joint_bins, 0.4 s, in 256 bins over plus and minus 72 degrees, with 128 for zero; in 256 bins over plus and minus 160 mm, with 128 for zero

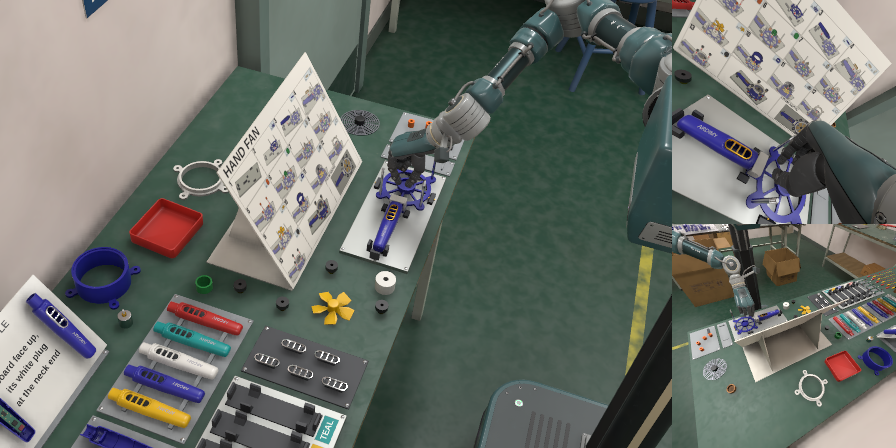R joints 82 53 -114 113 31 -56 88, 520 -165 830, -1 0 -100, 100 -2 -1, 1, tips 16 34 124, 16 56 126, 6 43 74, -10 40 66, -21 40 59. Torso joints 710. Base. Camera 292 1066 1963, 20 -67 -72, -94 -34 5

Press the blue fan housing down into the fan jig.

122 125 127 123 121 131 132 0 128 129 128 128 128 128 128 128 128 128 128 128 128 127 129 128 128 128 128
